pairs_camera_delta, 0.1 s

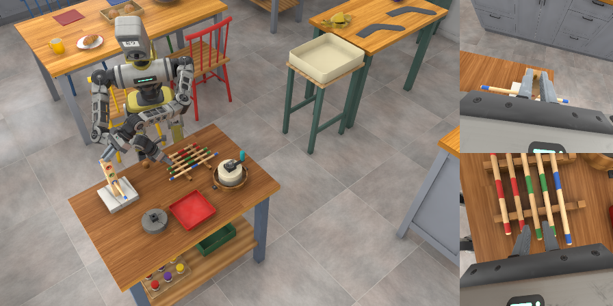R -310 42 2023, 52 45 73, 59 43 -69, 24. L -550 21 1757, -66 75 7, -60 -58 55, 14. Base. Camera 2349, -3 -68 -73

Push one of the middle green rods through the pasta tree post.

R: position x=+10 y=+15 z=+19 rotation rx=+0.1 ry=+0.1 rz=+0.0 | L: position x=+1 y=+8 z=+7 rotation rx=+1.0 ry=+0.8 rz=-0.8 | base forward=+0 left=+0 turn_left=+0.0
